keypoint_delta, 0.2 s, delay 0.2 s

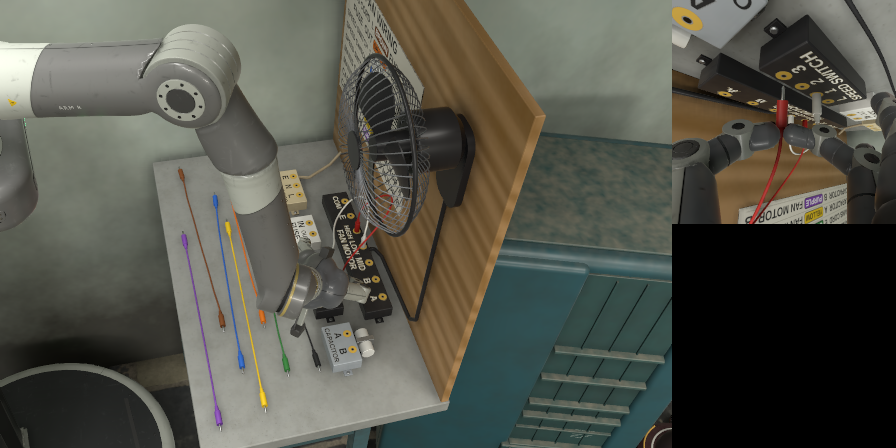R 85 1132 923, 37 67 64, -87 0 49, 2, tips 0 -16 159, 30 93 177, 0 10 162, -30 93 177. Base. Camera 1211, 5 73 68, 100 -7 0

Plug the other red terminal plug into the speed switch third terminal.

R500506501496500502504500498t500508494i500500500m500487492r500500499 B500500500
